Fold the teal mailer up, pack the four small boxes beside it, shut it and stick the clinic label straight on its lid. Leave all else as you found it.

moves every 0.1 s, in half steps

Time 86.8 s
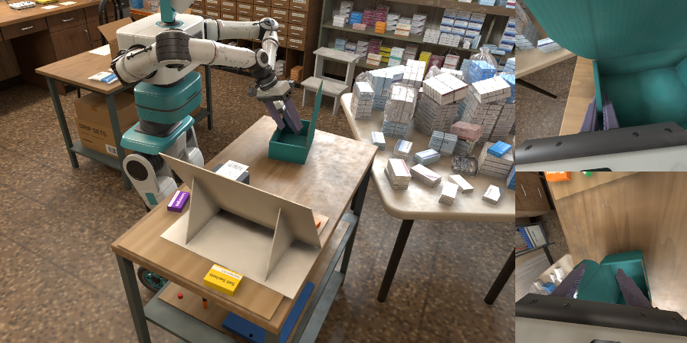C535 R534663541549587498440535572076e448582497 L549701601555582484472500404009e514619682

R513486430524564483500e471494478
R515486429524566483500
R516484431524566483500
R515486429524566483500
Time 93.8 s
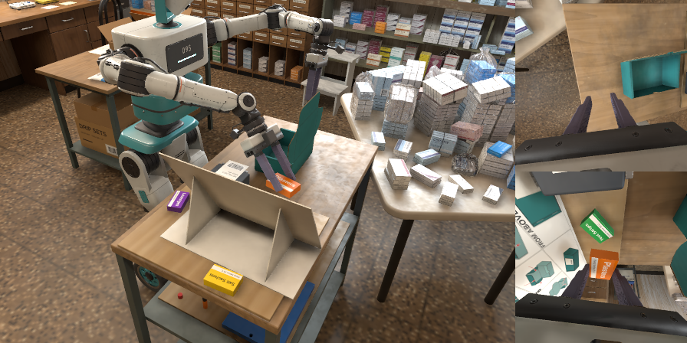C535 R523670479550576459564500577054e422593484 L557663605490598481455479413045e522605680

R439466602501494502500e475460500
R441482610501492502500e489472504
R443490614501492502500e499476509
R445494615501490502500e512478517
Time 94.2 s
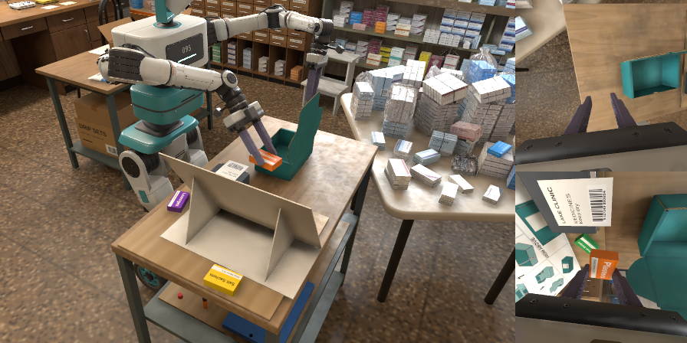C535 R510666503552576462559500580054e421588486 L557663605490598481455479413045e522605680

R453498619501490502500e528480524
R483510614501490502500e552488533
R527532601501488502500e578510547
R568550584501486502500e586528552
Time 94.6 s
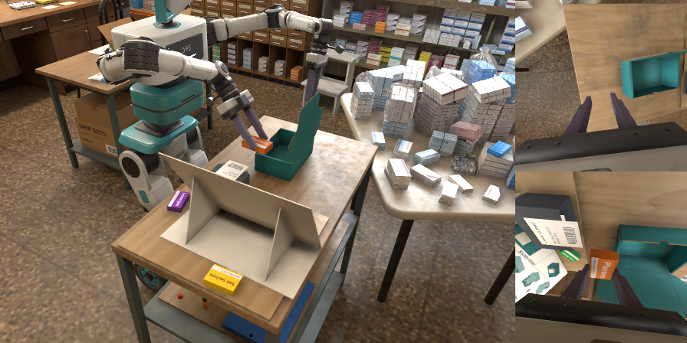C535 R509669524554576465553500584054e431587492 L557663605491598481455479413045e522605680

R590556568503486501500e583542555
R587562554502486499500e571550549 L500500500
R572570542501488497500e558554543
R548578528
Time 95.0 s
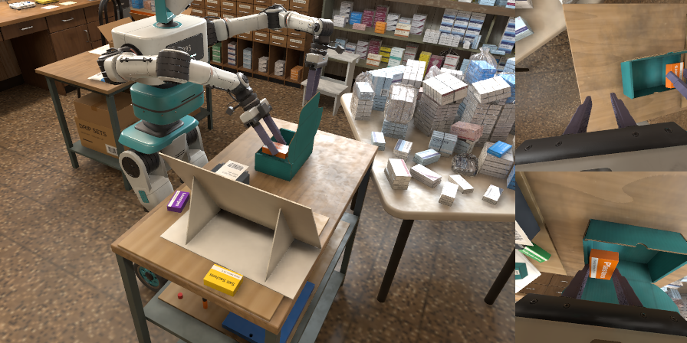C535 R527683537557577471546500589054e447597503 L557663605490598481455479413045e522605680

R524582513500496500500
R507572502500498500500
R502550499
R500528500
